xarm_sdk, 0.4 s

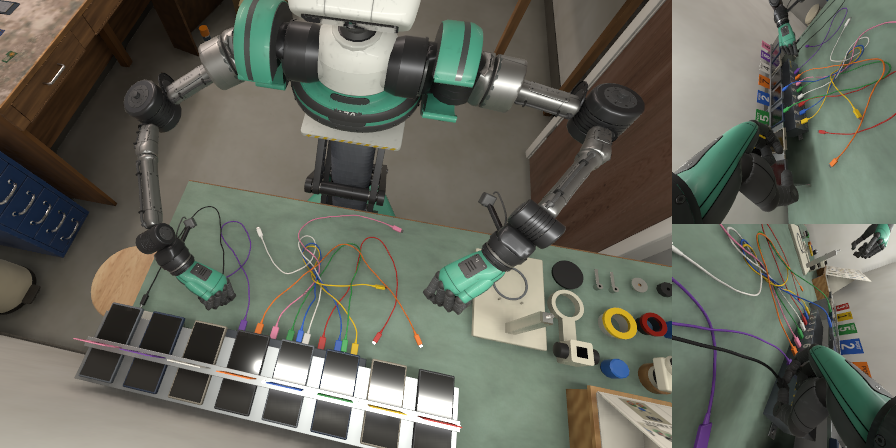R 562 -240 61, 49 0 -87, 0 100 0, 1, tips 17 35 106, 19 57 108, 7 45 63, -10 43 56, -22 42 51. L 483 281 230, 33 15 -93, -42 91 0, 14, tips 17 -26 106, 17 -68 108, 6 -44 75, -10 -40 66, -21 -39 60. Base. Camera 672 90 909, -41 -9 -91, -20 98 0
right.set_servo_cartesian([562.5, -239.6, 61.3, 180.0, 29.1, -179.7])
right.set_gripper_position(10)
right.move_thumb(17.4, 34.8, 105.7)
right.move_index(18.8, 56.9, 107.6)
right.move_middle(6.6, 44.9, 62.5)
right.move_ring(-10.0, 43.3, 55.8)
right.move_little(-21.9, 41.6, 50.7)
left.set_servo_cartesian([482.7, 281.0, 229.9, -179.9, 21.5, -154.9])
left.set_gripper_position(128)
left.move_thumb(17.3, -26.4, 106.5)
left.move_index(17.4, -67.9, 107.7)
left.move_middle(6.3, -43.6, 74.5)
left.move_ring(-9.7, -40.0, 66.3)
left.move_little(-21.3, -38.7, 59.6)
base.move(0.0, 0.0, 0.0)

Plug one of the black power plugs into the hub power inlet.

right.set_servo_cartesian([581.0, -225.2, 32.9, 180.0, 28.9, -179.7])
right.set_gripper_position(0)
right.move_thumb(18.3, 39.7, 103.8)
right.move_index(19.6, 51.6, 104.8)
right.move_middle(6.6, 44.4, 62.8)
right.move_ring(-10.2, 43.0, 55.7)
right.move_little(-21.2, 40.8, 51.5)
left.set_servo_cartesian([482.7, 280.9, 230.2, -179.9, 21.5, -154.9])
left.set_gripper_position(133)
left.move_thumb(16.7, -25.8, 106.0)
left.move_index(17.5, -68.0, 107.4)
left.move_middle(6.4, -43.7, 73.8)
left.move_ring(-9.9, -40.2, 65.6)
left.move_little(-21.6, -39.5, 58.9)
base.move(0.1, 0.0, 0.0)
